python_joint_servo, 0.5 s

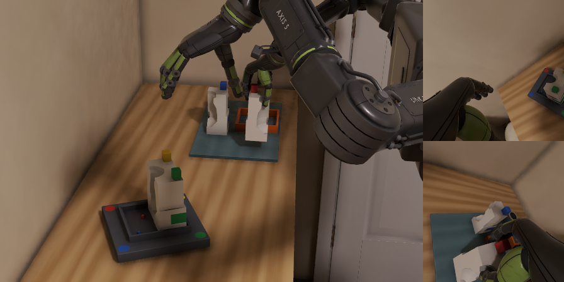R joints 104 78 -118 131 45 -84 104, 396 -377 155, 0 0 -100, 70 -71 0, 44, tips 15 17 124, 25 74 125, 6 77 125, -10 41 59, -21 40 54. L joints 106 55 -70 112 80 -97 54, 464 227 409, 0 0 -100, -100 0 0, 96, tips 15 12 123, 21 -106 124, 4 -106 125, -13 -107 122, -28 -104 102. Torso joints 451. Base. Camera 327 1281 823, 10 -90 -43, -99 -12 0
right.servo_j([1.808, 1.369, -2.065, 2.284, 0.788, -1.471, 1.817])
right.gripper.move(0.044)
right.move_thumb(0.015, 0.017, 0.124)
right.move_index(0.025, 0.074, 0.125)
right.move_middle(0.006, 0.077, 0.125)
right.move_ring(-0.010, 0.041, 0.059)
right.move_little(-0.021, 0.040, 0.054)
left.servo_j([1.847, 0.963, -1.222, 1.961, 1.393, -1.687, 0.951])
left.gripper.move(0.096)
left.move_thumb(0.015, 0.012, 0.123)
left.move_index(0.021, -0.106, 0.124)
left.move_middle(0.004, -0.106, 0.125)
left.move_ring(-0.013, -0.107, 0.122)
left.move_little(-0.028, -0.104, 0.102)
torso.move(0.451)
base.move(0.000, 0.000, 0.000)

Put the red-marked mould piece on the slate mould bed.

right.servo_j([1.814, 1.370, -2.058, 2.286, 0.798, -1.479, 1.812])
right.gripper.move(0.029)
right.move_thumb(0.017, 0.051, 0.115)
right.move_index(0.022, 0.056, 0.121)
right.move_middle(0.006, 0.061, 0.120)
right.move_ring(-0.010, 0.041, 0.057)
right.move_little(-0.022, 0.042, 0.051)
left.servo_j([1.847, 0.964, -1.222, 1.961, 1.393, -1.686, 0.951])
